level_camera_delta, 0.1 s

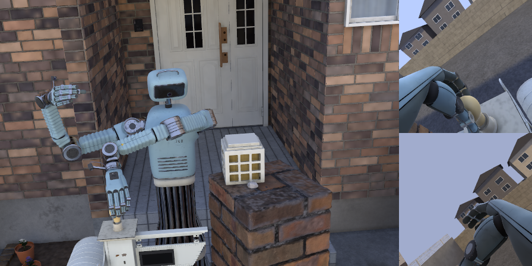R -513 385 1637, 100 3 7, 7 -32 -95, 108, tips 16 23 126, 25 155 127, 7 155 127, -11 156 122, -28 156 103. L -380 826 1433, 1 100 -1, -26 1 97, 54, tips 16 -52 128, 25 -122 128, 7 -122 128, -11 -120 123, -28 -124 106. Camera 2122, -2 34 94, 100 6 0

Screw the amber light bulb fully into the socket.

R500500501 L500500501500500500489t501490500i500505500m500502500r500502500l500502500
